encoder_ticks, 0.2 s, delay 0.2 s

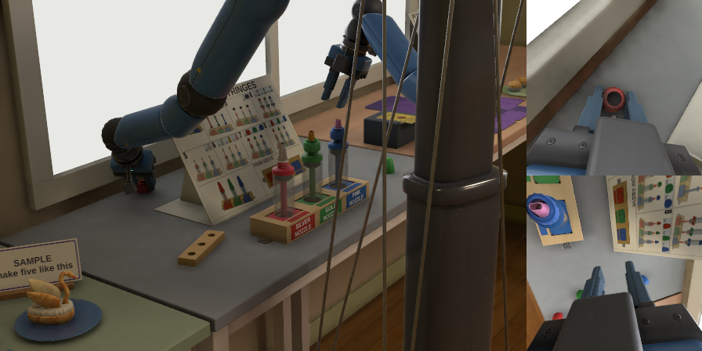R joints 0 3 124 16 -112 -109, 468 -156 1077, 25 26 -93, 84 42 34, 34. L joints 16 32 40 42 -53 -75, 686 264 886, 51 -41 -75, -62 -78 0, 34. Torso joints 817. Base. Camera -1122 954 1554, 82 -47 -33, -50 -86 -3
2044,2087,3463,2230,772,803,34,2229,2407,2499,2531,1446,1190,34,817,0,0,2048

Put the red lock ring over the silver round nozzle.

2043,2087,3464,2230,772,804,34,2276,2303,2793,2474,1271,1288,0,817,0,0,2048
